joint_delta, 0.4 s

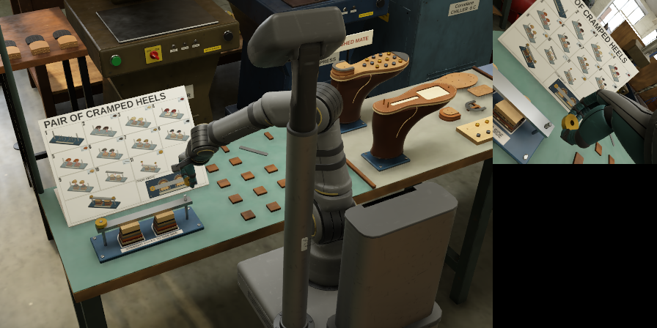R joints 7 7 43 121 -51 33 74, 436 200 138, 0 -1 -100, 100 0 0, 22, tips 12 22 104, 18 57 105, 3 56 105. Torso joints 522. Base. Camera -814 614 1133, 74 -34 -59, -43 -90 -2

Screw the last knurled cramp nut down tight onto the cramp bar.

R479544512498417505581486t501510498i499492498m501498499
